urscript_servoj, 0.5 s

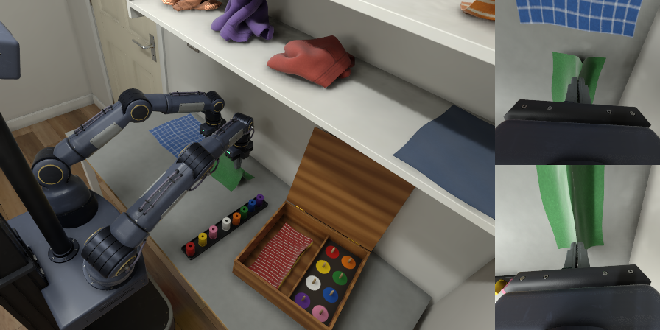R joints -13 69 4 37 -23 80 -69, 658 -71 885, 0 0 -100, 100 -1 0, 2. L joints -18 68 -20 40 -2 77 101, 660 97 885, 0 0 -100, 100 1 0, 2. Torso joints 473. Base. Camera -26 -728 1835, 53 47 -70, 73 -68 10
servoj([-0.2310, 1.1983, 0.0637, 0.6535, -0.4055, 1.4010, -1.2077]) # right
rq_move(251) # right
servoj([-0.3201, 1.1808, -0.3414, 0.6949, -0.0291, 1.3452, 1.7619]) # left
rq_move(251) # left
set_torso([0.473])
set_base([0.000, 0.000, 0.0000])

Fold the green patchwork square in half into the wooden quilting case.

servoj([-0.2548, 1.1611, 0.0653, 0.6162, -0.3986, 1.4784, -1.2030]) # right
rq_move(248) # right
servoj([-0.3289, 1.1497, -0.3414, 0.6380, -0.0330, 1.4369, 1.7435]) # left
rq_move(248) # left
set_base([0.000, 0.000, 0.0002])
